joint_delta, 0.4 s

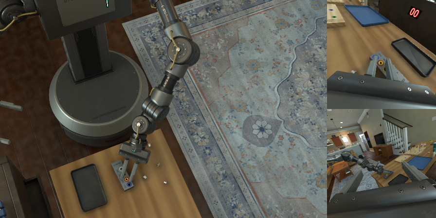R joints 7 65 22 112 -49 30 -105, 498 -388 320, 57 82 -7, 82 -57 -5, 110. L joints 81 4 -123 67 2 -17 -74, 719 -83 31, 63 -60 -48, -69 -73 0, 24. Torso joints 646. Camera 1258 -211 1720, -40 20 -90, 39 92 3

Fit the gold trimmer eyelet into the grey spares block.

R499500502501500500500500 L535506515529437506531540
